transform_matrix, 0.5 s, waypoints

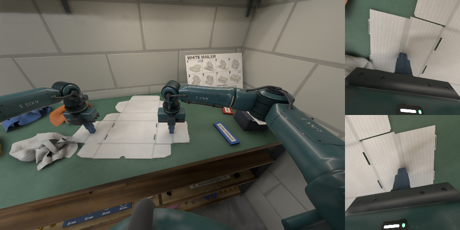R 496 -90 855, 4 0 -100, -19 -98 -1, 0. L 572 279 855, 5 0 -100, -19 -98 0, 0. Base. Camera 112 -16 1245, 78 -16 -60, -20 -98 0
right matrix: 0.981 -0.192 0.040 0.496 -0.192 -0.981 -0.003 -0.090 0.040 -0.005 -0.999 0.855; gripper: 0.000
left matrix: 0.980 -0.192 0.045 0.572 -0.192 -0.981 -0.004 0.279 0.045 -0.005 -0.999 0.855; gripper: 0.000
base: 0.000 0.000 0.000

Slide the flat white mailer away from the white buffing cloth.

right matrix: 0.981 -0.193 0.035 0.486 -0.192 -0.981 -0.010 -0.160 0.037 0.003 -0.999 0.851
left matrix: 0.979 -0.200 0.035 0.561 -0.200 -0.980 -0.013 0.209 0.037 0.005 -0.999 0.851
base: 0.000 0.000 -0.001
